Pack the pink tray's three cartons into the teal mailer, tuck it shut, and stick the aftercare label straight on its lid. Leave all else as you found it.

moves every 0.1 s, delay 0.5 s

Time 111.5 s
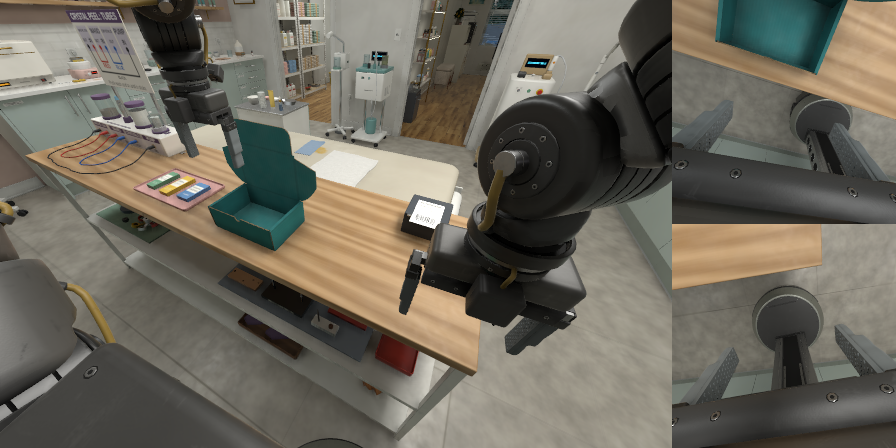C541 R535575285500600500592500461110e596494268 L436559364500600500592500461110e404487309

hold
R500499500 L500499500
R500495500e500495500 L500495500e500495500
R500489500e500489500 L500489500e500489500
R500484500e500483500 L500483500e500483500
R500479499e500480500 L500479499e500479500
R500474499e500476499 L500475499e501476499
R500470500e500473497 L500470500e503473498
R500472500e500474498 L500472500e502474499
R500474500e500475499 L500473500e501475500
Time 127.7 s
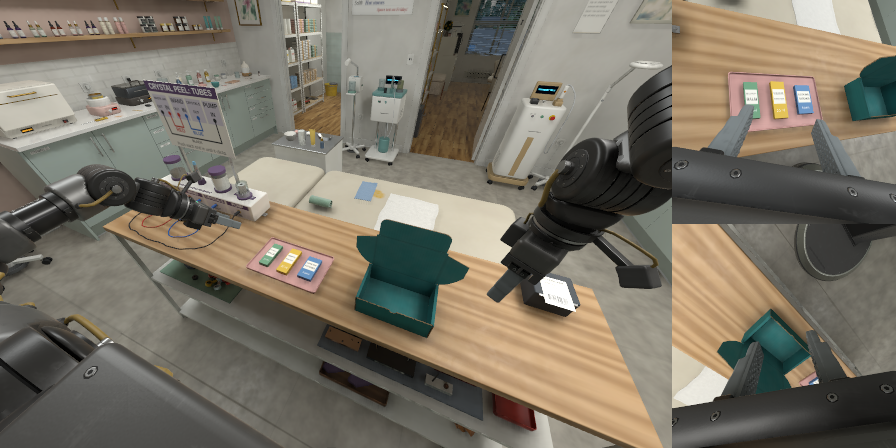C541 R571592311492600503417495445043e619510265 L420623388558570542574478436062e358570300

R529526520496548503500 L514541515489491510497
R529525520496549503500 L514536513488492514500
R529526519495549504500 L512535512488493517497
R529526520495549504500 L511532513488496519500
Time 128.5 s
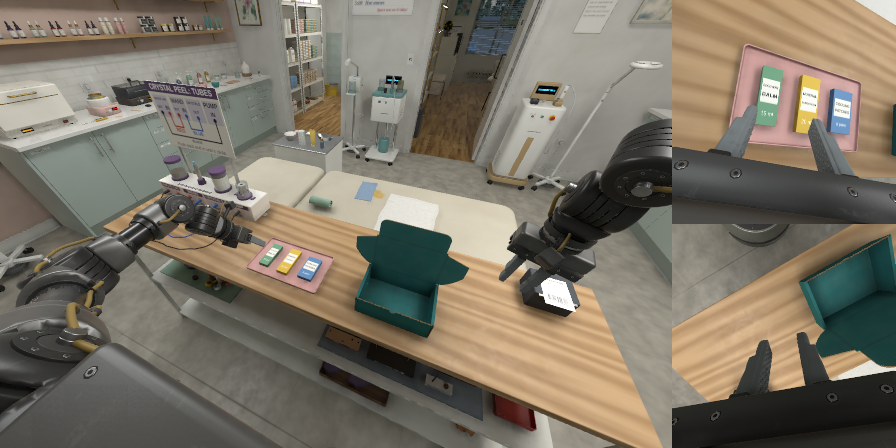C541 R593611326488599504426488566030e627526269 L428658401541583539588476459059e376596316

R523524516495540503500e494521511
R518519513496533503500
R513514509497524502500
R508507505499513501500
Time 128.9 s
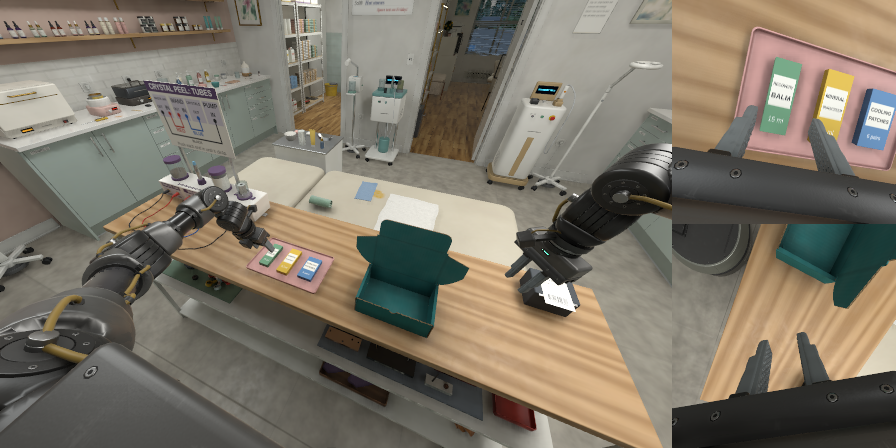C541 R604621334485599506482492598030e629537271 L431670406518595527593493463059e394598330

hold
R501500501500501500500
hold
hold
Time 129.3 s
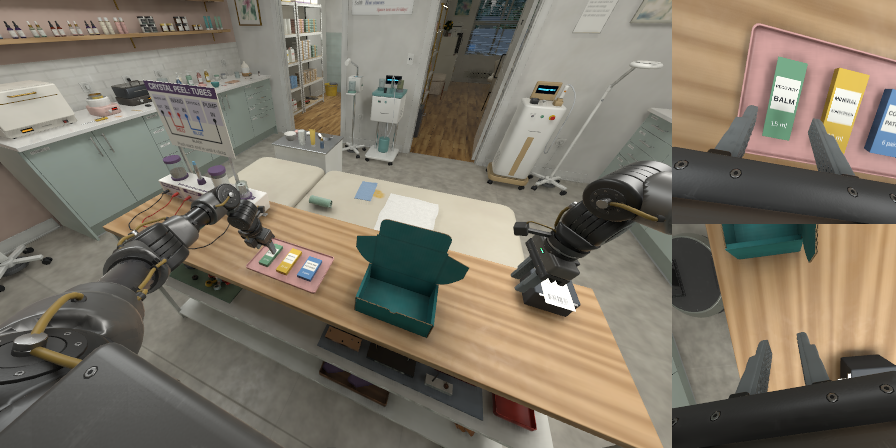C541 R612630340484598506531499595030e627546275 L431672407510597524592500461059e402598335

hold
L501512501
L501524502
L502533502
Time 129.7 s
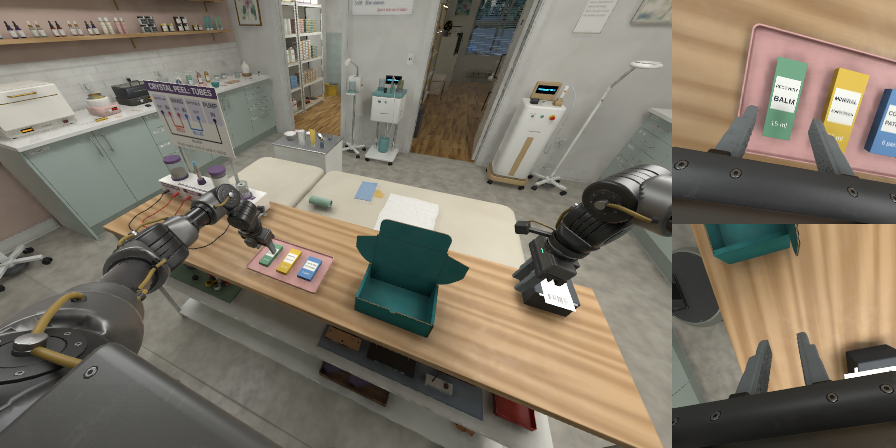C541 R613631341484598506539500592030e626548276 L431672407510597524592500461059e402598335

L501531503
R500500500 L500521501
hold
hold
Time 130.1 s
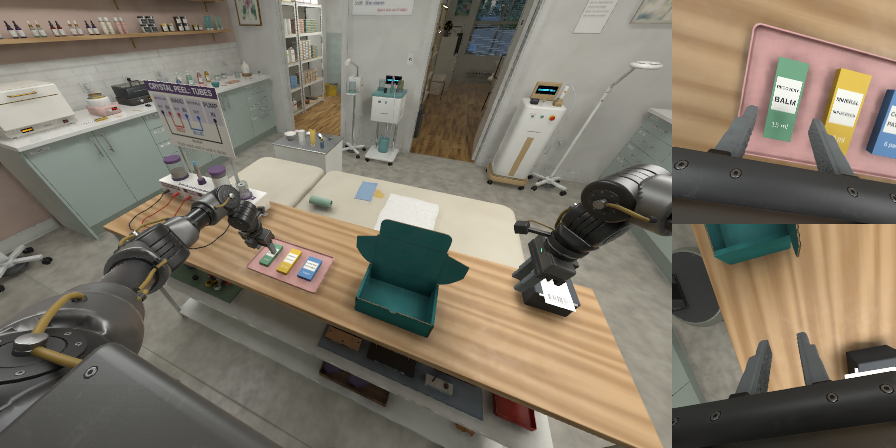C541 R613631341484598506539500592030e626548277 L431674407510597524592499462059e402598335

L500499500500500501477
hold
L501500501500500500500
hold
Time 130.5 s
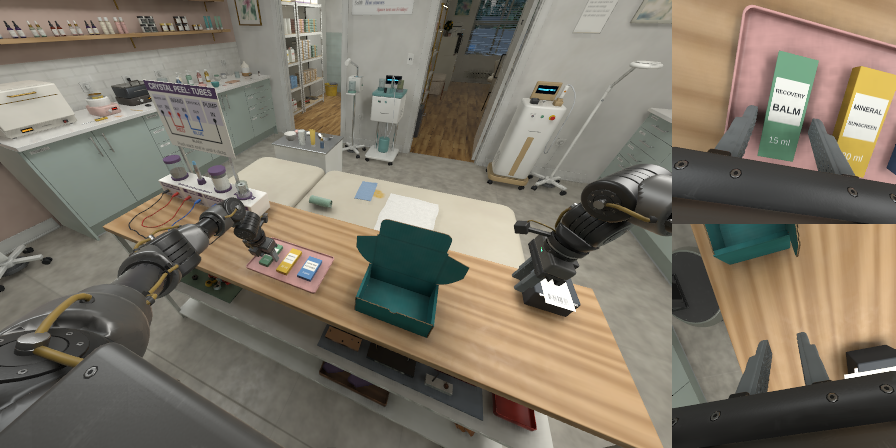C541 R613631341484598506539500592030e626548276 L432685408510597523592499461059e407602335

hold
hold
hold
hold
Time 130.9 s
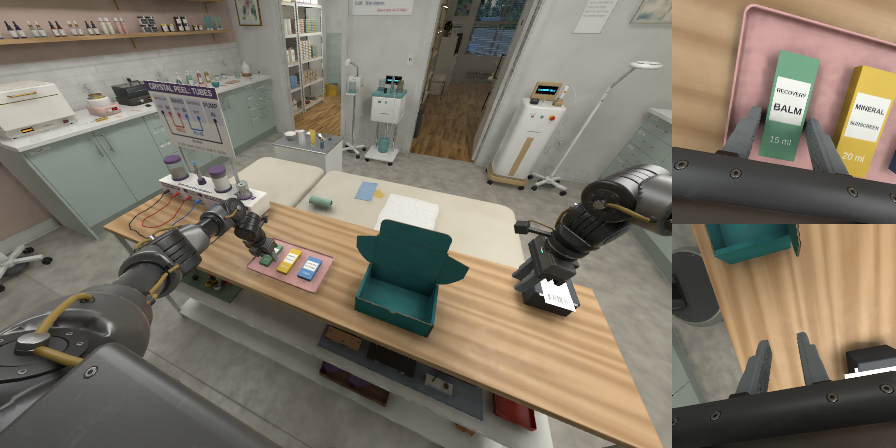C541 R613631341484598506539500592030e626548277 L432684408510597523592500461043e407602335

L501484499
L504469498
L517460492500501500500
L533466483
L548475476500502500500
L554484473500502500500e508500503
L557489472500503500500e511493508
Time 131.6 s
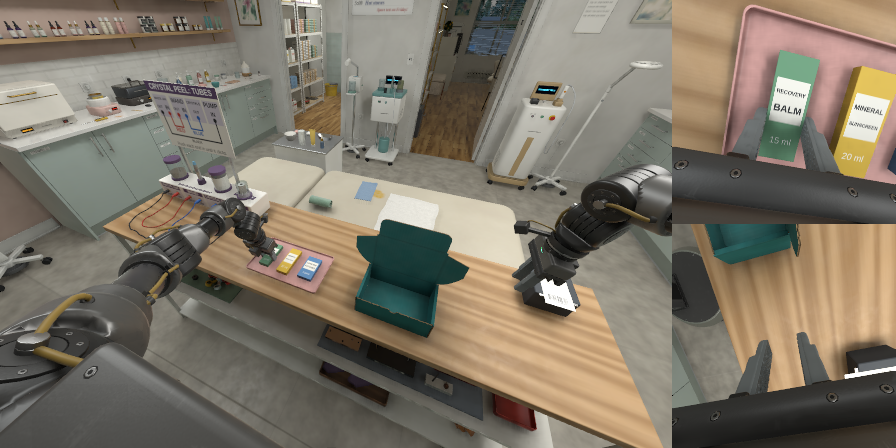C541 R613631341484598506539500592030e626548276 L432683408510597523592500461039e407602335

L558489472e514486513
L557490472499503500500e519485515
L556490472499503499500e524483517
L557489471499503499500e528482517
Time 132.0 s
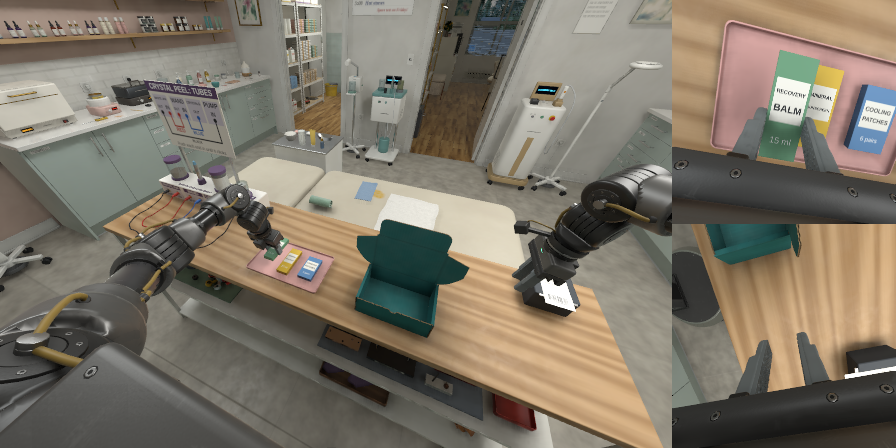C541 R614631341484598506539500592030e626548277 L442670403510597524592500460039e405600335

L557489471499502500500e532479518
L557489472500502500500e538477518
L557490472500502500500e542475517
L557492472e546474515
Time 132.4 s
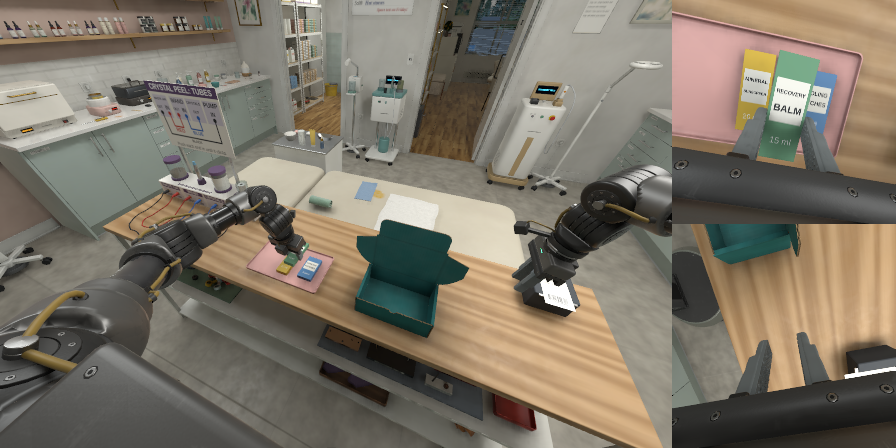C541 R613631341484598506539500592030e626548277 L463666393511596524591501458039e410597339

L557493473e552476512
L557496474499499500500e556478508
L558498475500497500500e559484503
L557501475500496500500
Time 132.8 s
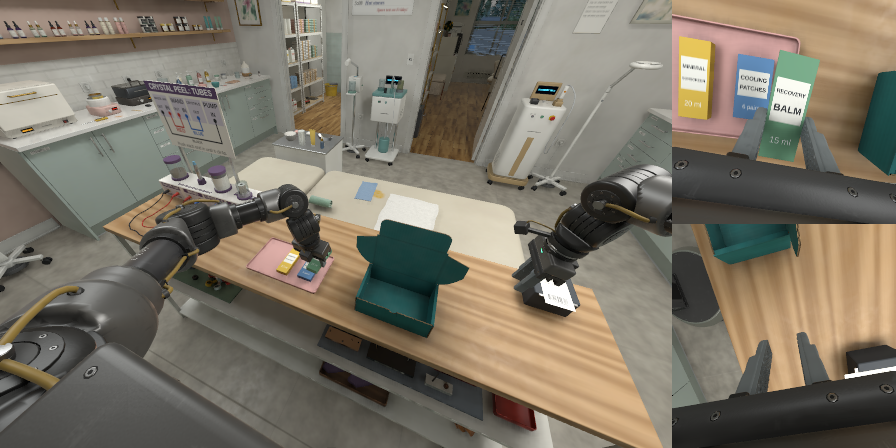C541 R613631341484598506539500592030e626548277 L485662383512597523589500455039e421589346

L557502476500495500500
L553502477500496500500
L546502480500496500500
L529501487
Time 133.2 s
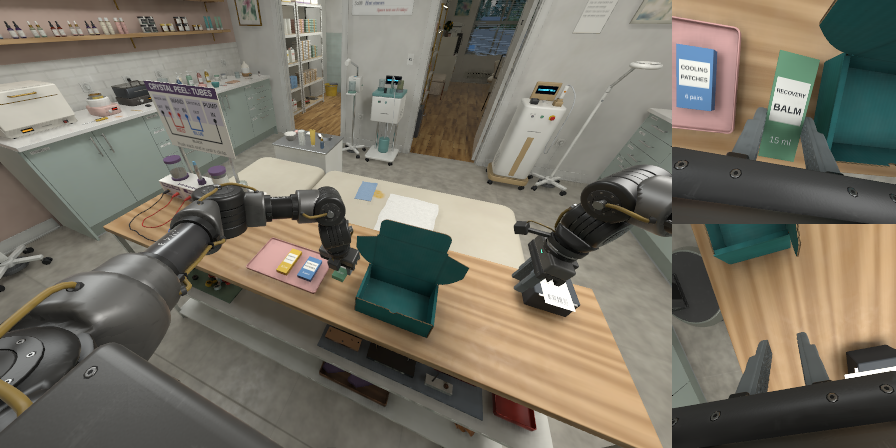C541 R613631341484598506539500592030e626548277 L507660373512597523589500454039e440580350

L512500494
hold
hold
hold
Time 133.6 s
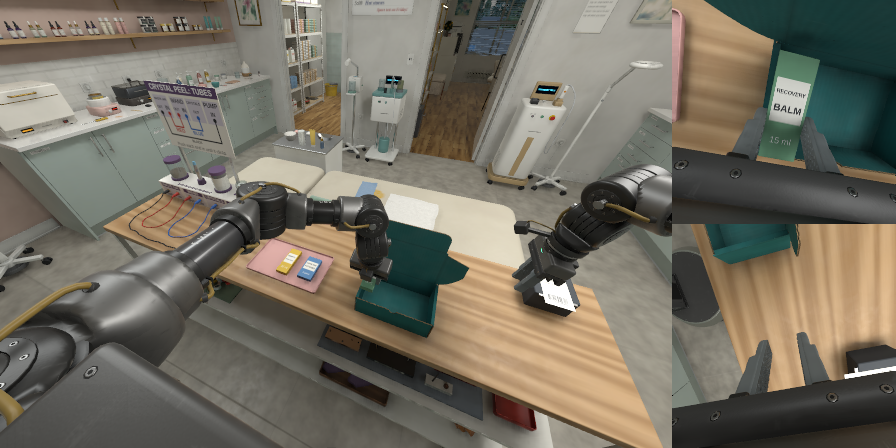C541 R613631341484598506539500592030e626548277 L528661364510597524591500459039e463579348

hold
L501513501
L501527502
L500539503
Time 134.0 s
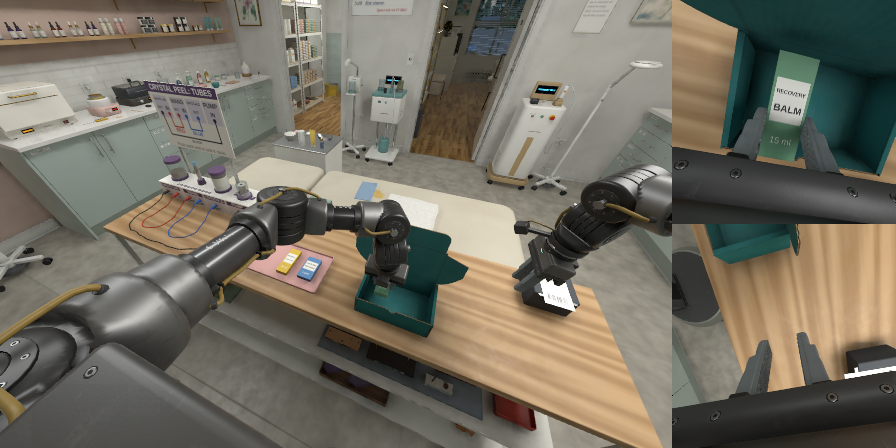C541 R613631341484598506539500592030e625548277 L536661361510597524592500461039e470580346

L500541504e504520492
L500538503
L501531502
L501524501
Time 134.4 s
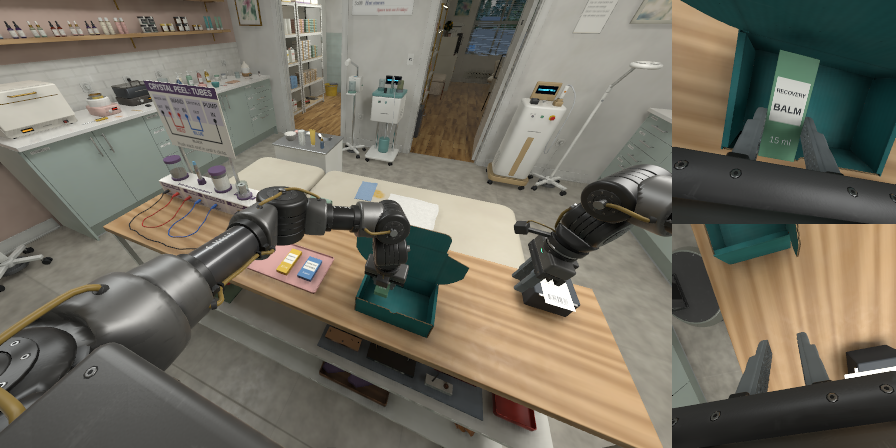C541 R613631341484598506539500592030e626548277 L536662361510597524592500461039e470581346

L500517501500500499510
L500510501
hold
hold
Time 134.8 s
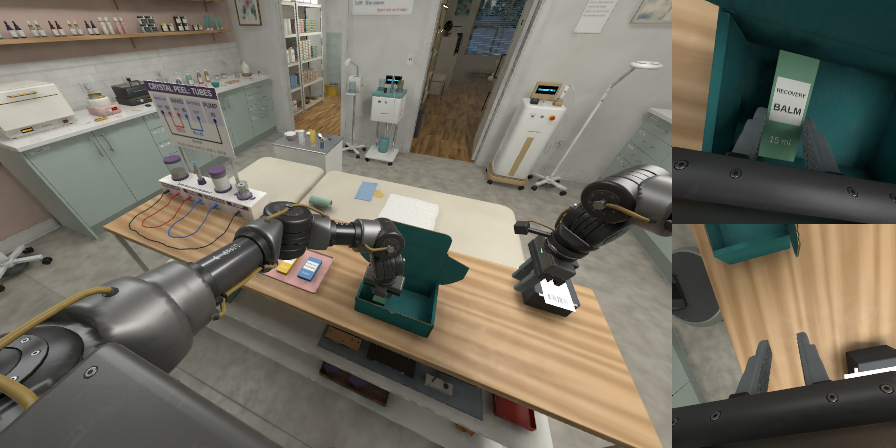C541 R613631341484598506539500592030e626548276 L536677362510597524592500461039e472589342

hold
hold
hold
L499500500
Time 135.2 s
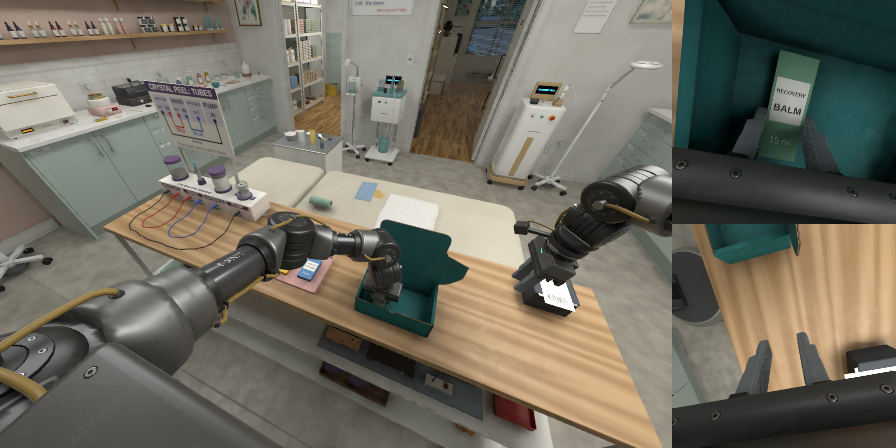C541 R613631341484598506539500592030e626548277 L536685363510597523592500461039e473593341

hold
hold
hold
L500485498500502501500
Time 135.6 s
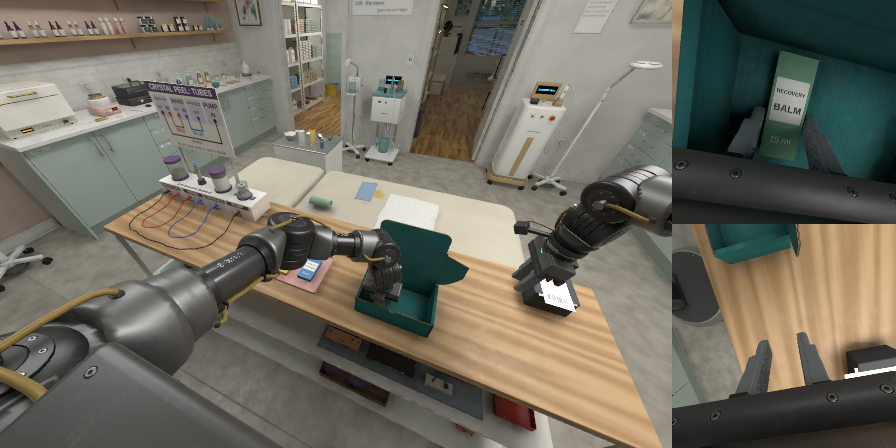C541 R613631341484598506539500592030e626548277 L536685363510597524592499461049e473593341

L499468497500504500500
L499451497500505500500
L495446497500506500504e488467515
L485448501500506500500e481467516
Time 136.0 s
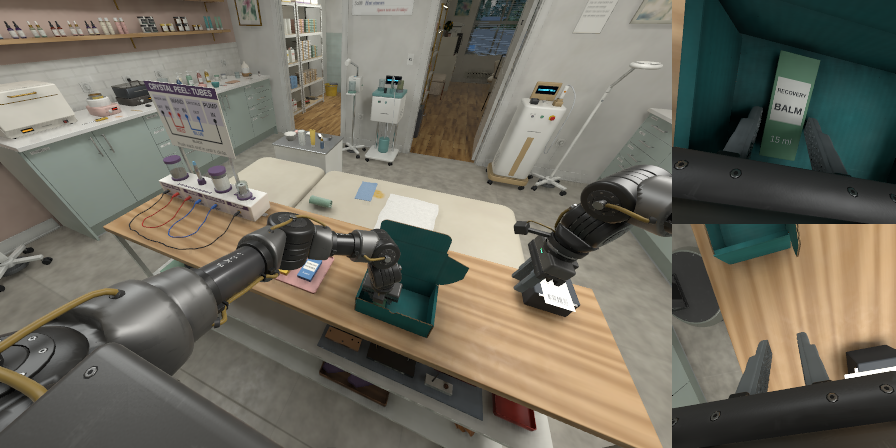C541 R613631341484598506539500592030e626548277 L536685363510597524592499461049e473593341

L474456507500505500509e471467517
L460472515e460477515
L451486521500501501505e453485512
L446498523e450495508
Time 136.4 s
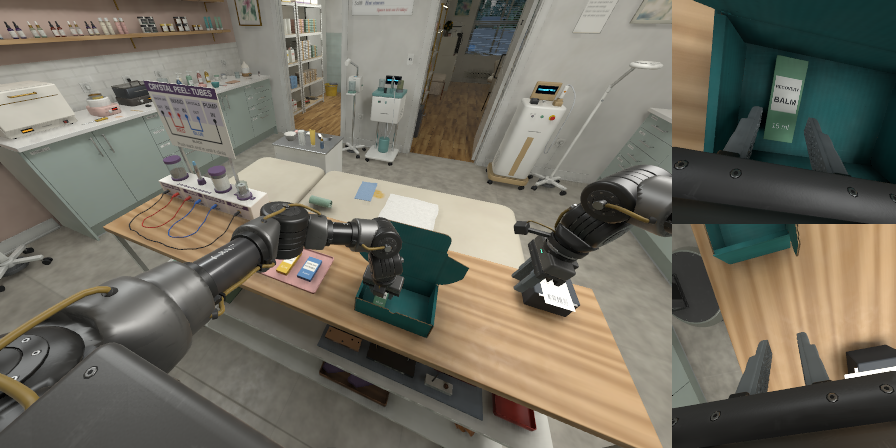C541 R613631341484598506539500592030e626548277 L536672362511597523590500457049e470588343

L446502524e448498505
L447505524499499500500e449500502
L448507524e450502499
L449510524500498500500e454502497
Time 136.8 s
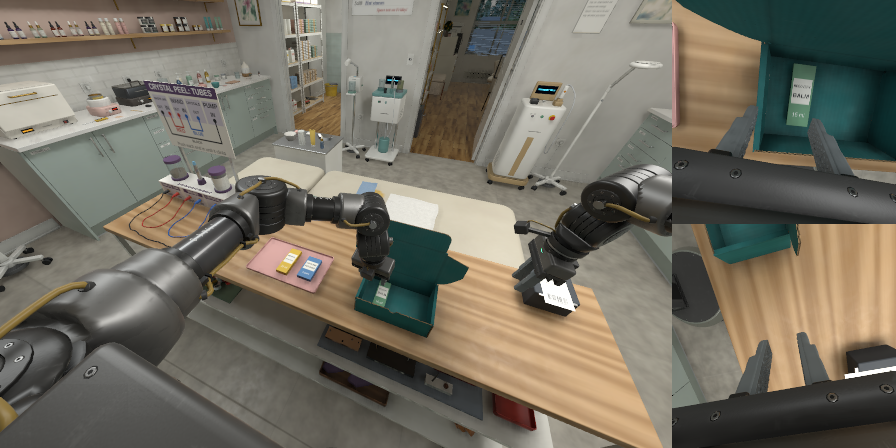C541 R613631341484598506539500592030e625548277 L525657365513596523588500452063e460576350

L449512525500497500500e457502495
L448513525500497500500e460501494
L448513524500497500500
L448514523500497500500
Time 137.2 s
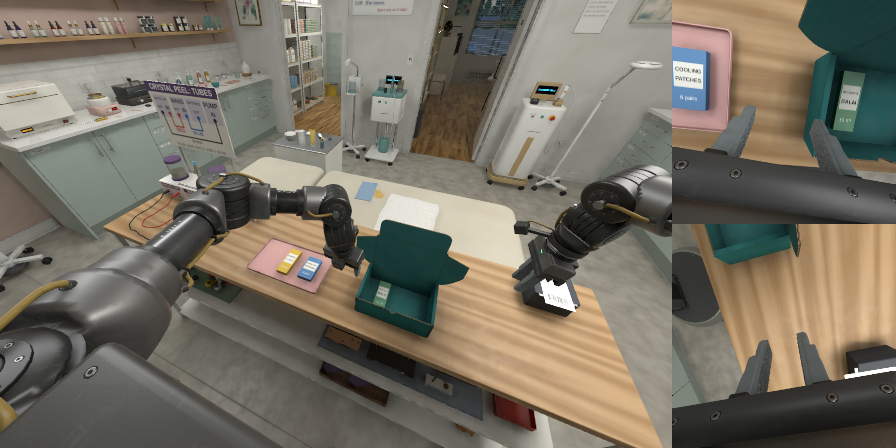C541 R613631341484598506539500592030e626548277 L505659374512597523588500452063e441575351

L449514524501497500500
L449513525501497500500
L449513524500497500500
L450513524500497500500e480500493
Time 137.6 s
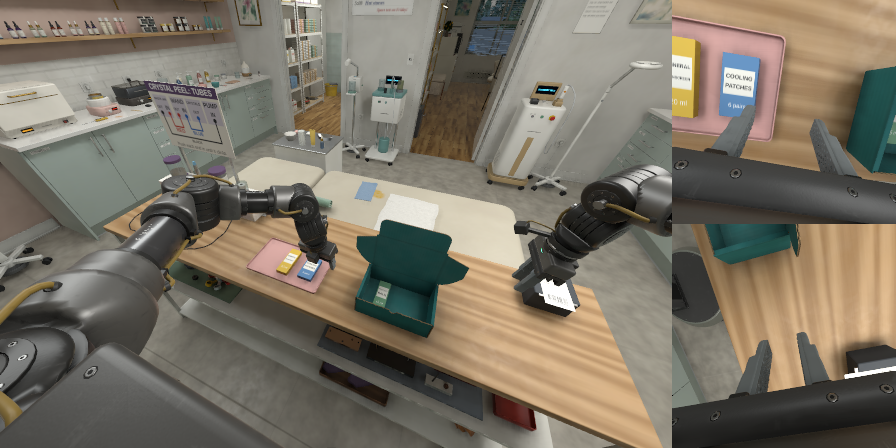C541 R613631341484598506539500592030e626548277 L485663383512597523589500455063e424576350

L456512521500497500500
L471507514
hold
hold
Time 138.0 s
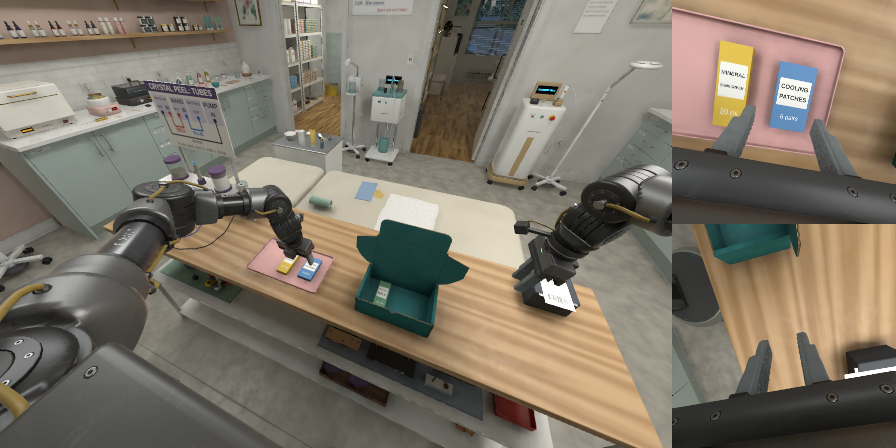C541 R613631341484598506539500592030e626548277 L466668392511597524591500459063e412577346

hold
hold
hold
L500513501
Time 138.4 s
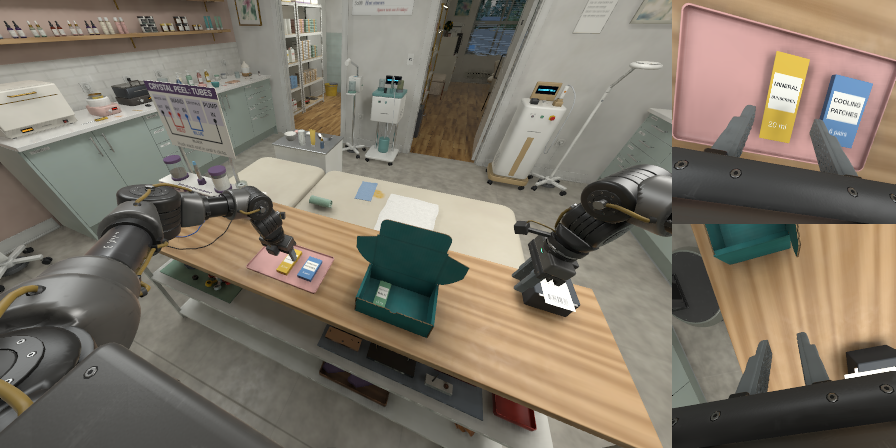C541 R614631341484598506539500592030e626548276 L451672399510597523592500462063e406578344

L500525502
L501533502
L501530503
L501520502
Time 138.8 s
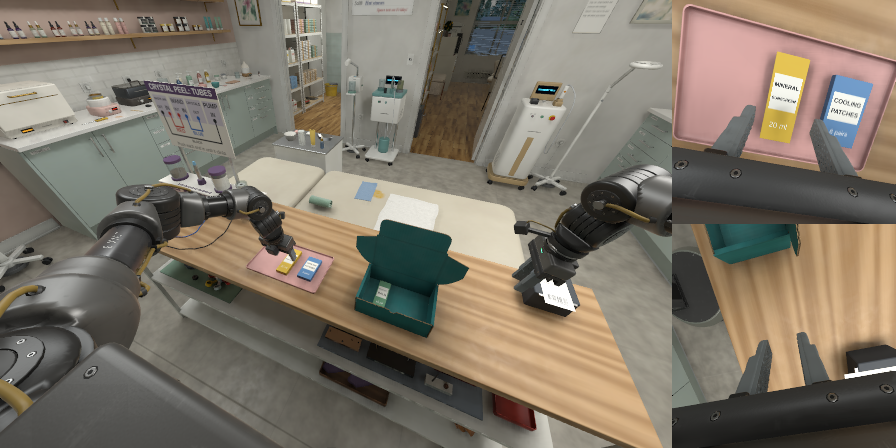C541 R613631341484598506539500592030e626548277 L451672399510597524592500462063e405578344

hold
hold
L500500499501500500478
hold
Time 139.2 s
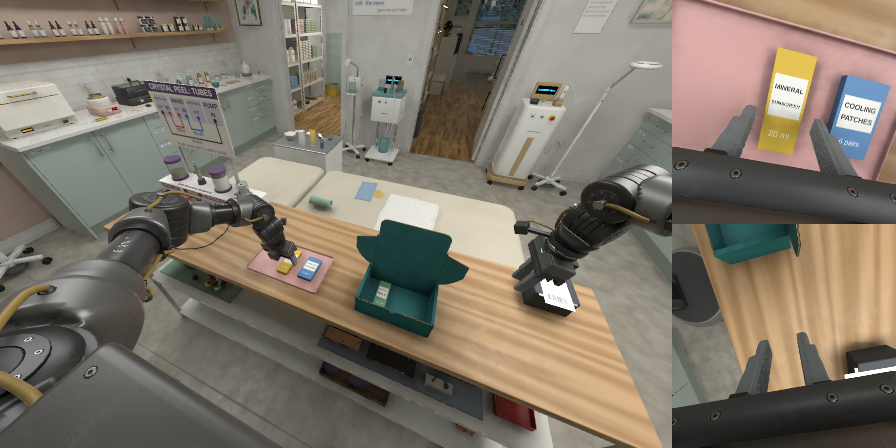C541 R613631341484598506539500592030e626548277 L451681400510597523592500462063e408582344

L500500500500500500500
hold
hold
hold
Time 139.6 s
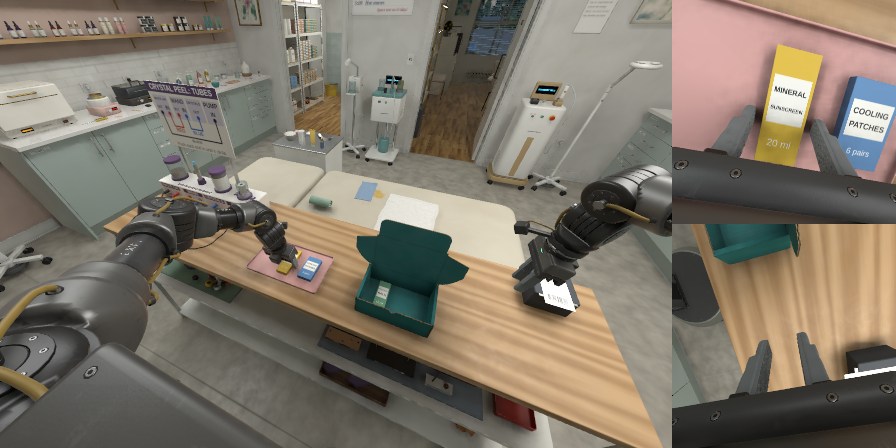C541 R613631341484598506539500592030e626548277 L451685400510597524592500462063e410585344

hold
hold
L500485500
L503470499
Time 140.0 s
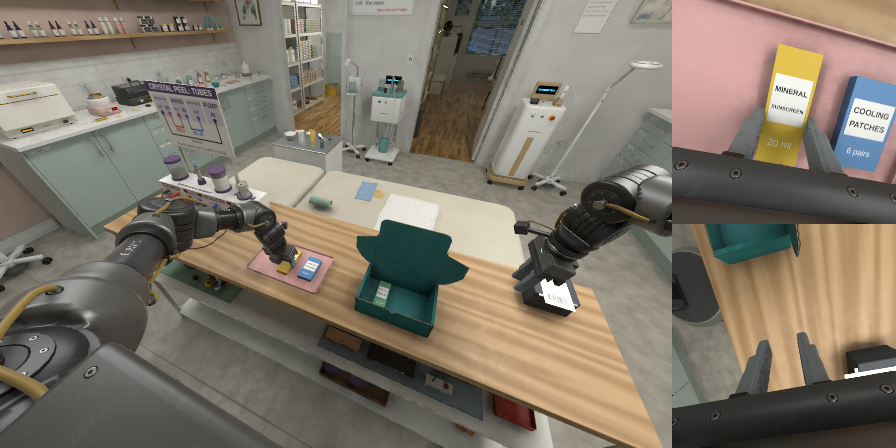C541 R613631341484598506539500592030e626548277 L451685400510597524592500462044e410585343

L515461493500501500500
L529464484500502500500e502481506
L543472477500503500500e512486508
L549480474500503500500e519491509
L554485473499504500500
L553486474500503500500
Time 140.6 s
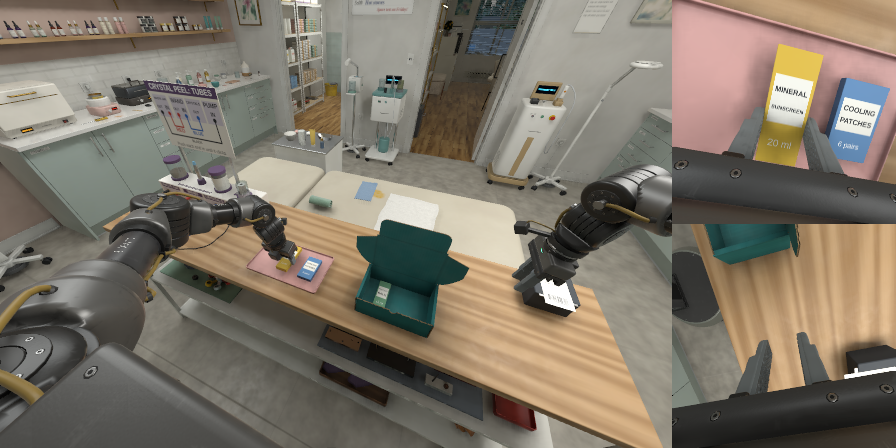C541 R613631341484598506539500592030e626548276 L452678400510597524592500462044e408583343

L554487473500503500500
L553487472500503500500
L553487473499503500500e540496508
L553488474500503500500e543497506
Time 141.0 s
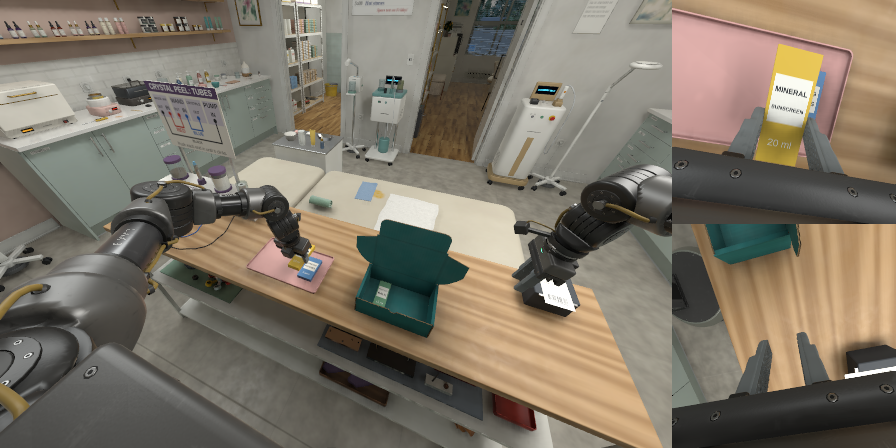C541 R613631341484598506539500592030e626548277 L468668392511596524591500458044e411577346

L554491474e547496505
L555494473500500500500
L555497475
L555499476499498500500
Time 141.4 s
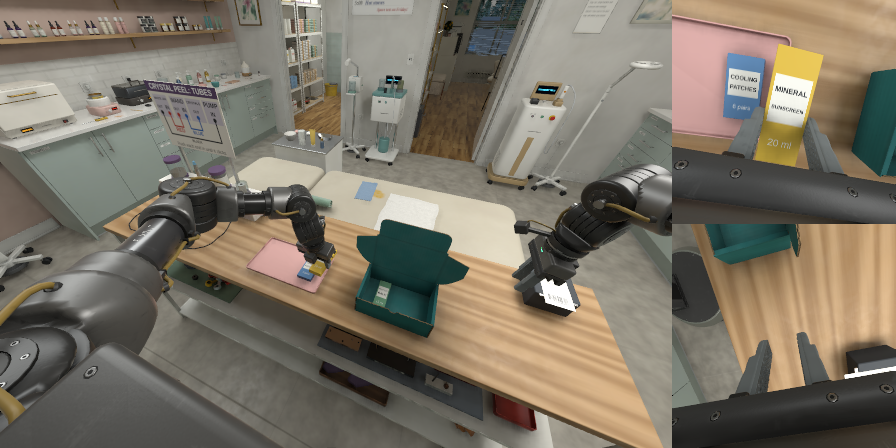C541 R613631341484598506539500592030e626548277 L488663382512597523589500455044e423577349

L555501476500497500500
L555501476500496500500
L555501476500496500500
L555502476500497500500e556500482
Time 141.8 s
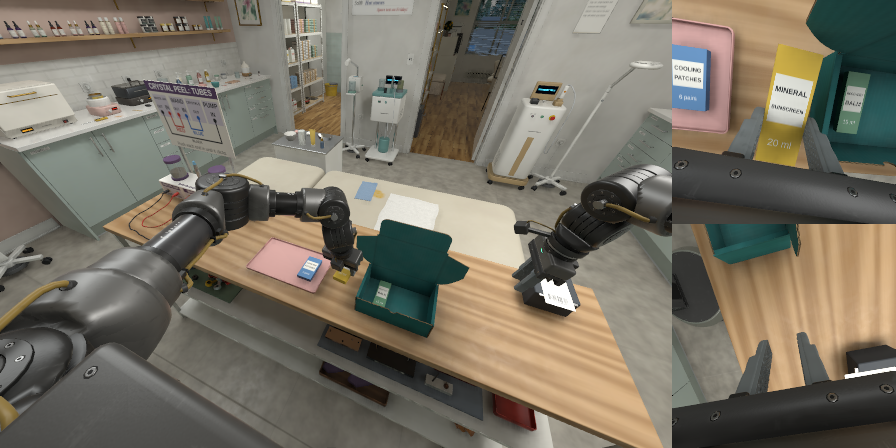C541 R613631341484598506539500592030e626548277 L509659372512597523588500453044e440576351

L551502477500497500500
L546501480
L529500487500498500500
L513500494
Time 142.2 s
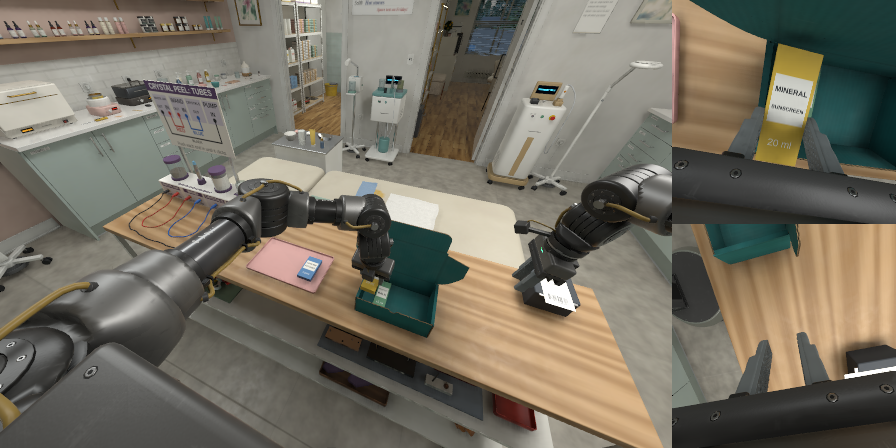C541 R613631341484598506539500592030e626548277 L530660363511597523590500457044e461578349

hold
L498500500501500499500
hold
hold
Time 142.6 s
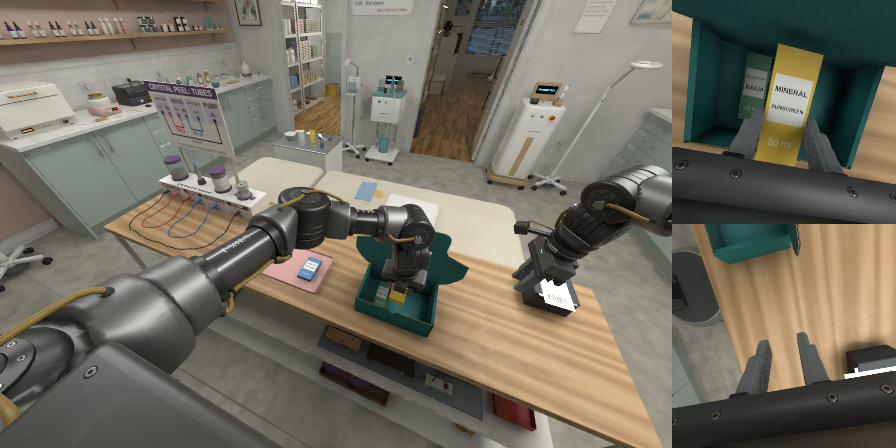C541 R613631341484598506539500592030e625548277 L549661355510597523592500460044e482578342

hold
L501513501
L501527502
L500540503
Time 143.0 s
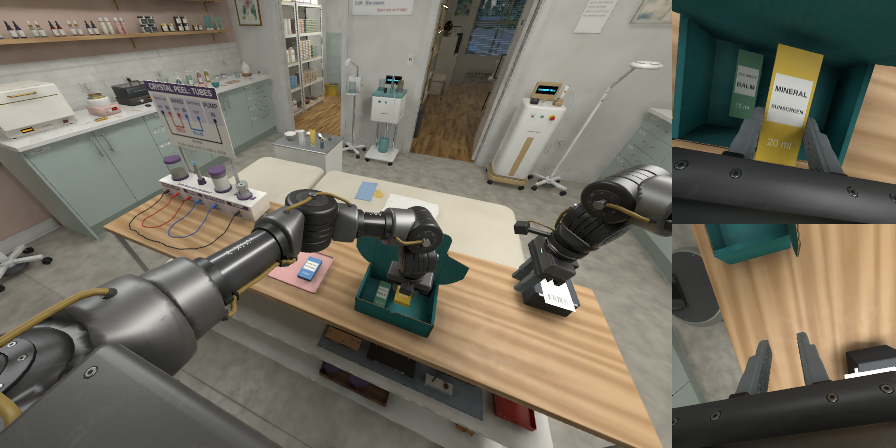C541 R614631341484598506539500592030e626548276 L550661354510597524592500461044e486579340

L501540504
L501538503
L501532502
L500524501
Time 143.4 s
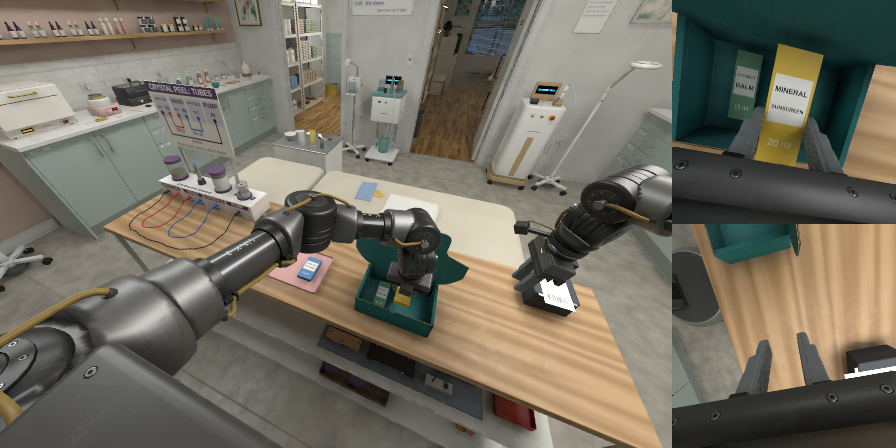C541 R613631341484598506539500592030e626548277 L550664355510597524592500461044e485579340

L500518501500500500510
hold
hold
L500500500
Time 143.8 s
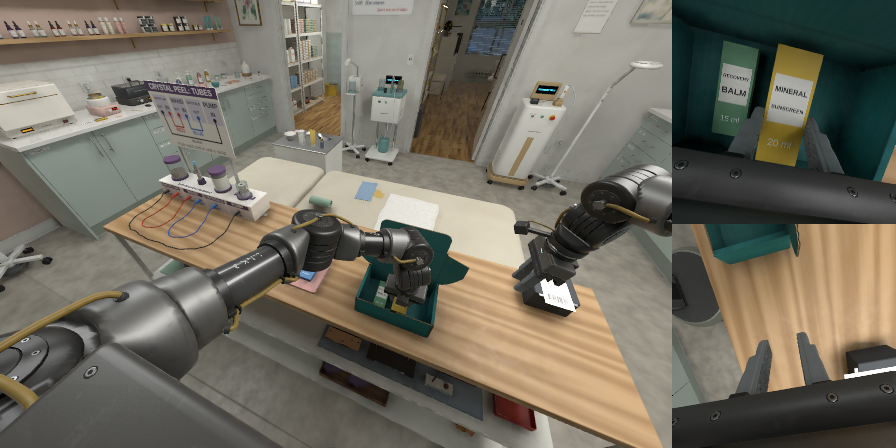C541 R613631341484598506539500592030e626548276 L551678356510597524592500461044e487588336

hold
hold
L500483499500502500500e497488507
L499465497500504500500e492477514
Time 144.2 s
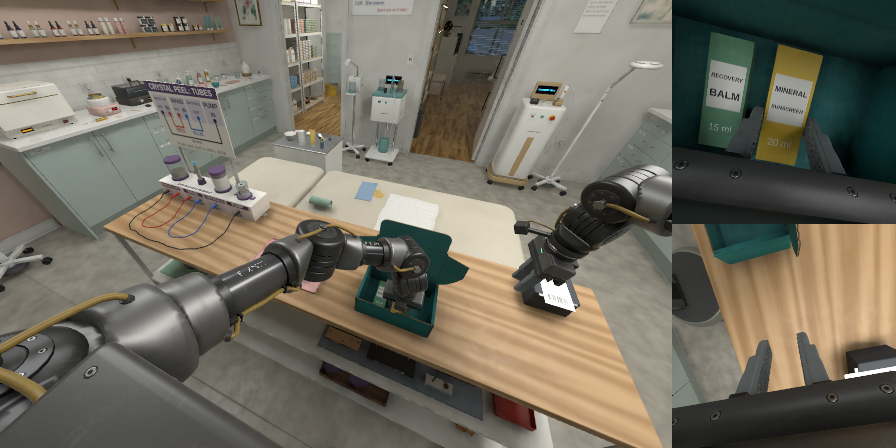C541 R613631341484598506539500592030e626548277 L551685356510597524592500461053e489593333

L498448497500505500500e488467519
L493444497500506500504e485466520
L481448503500506500500e475469522
L467457510500505500507e463474524
L454474518e453484523
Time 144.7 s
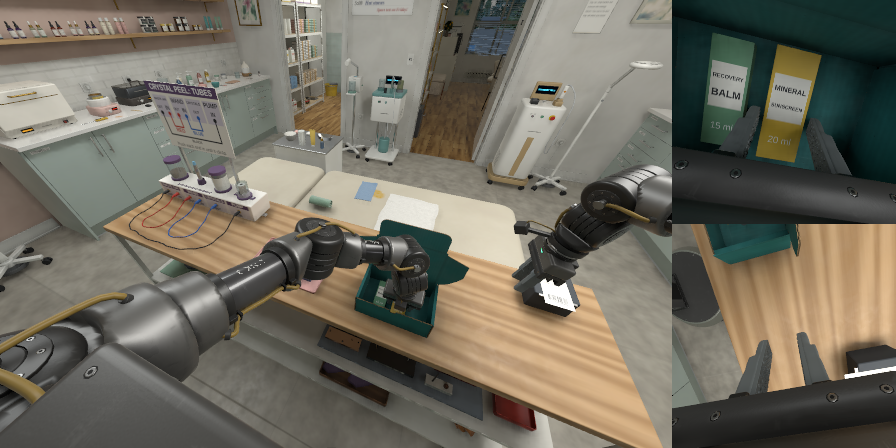C541 R613631341484598506539500592030e626548277 L551681356510597524591500460054e488592334

L447489522499501500506e448492520
L442498525
L442500525499500500504
L443502525
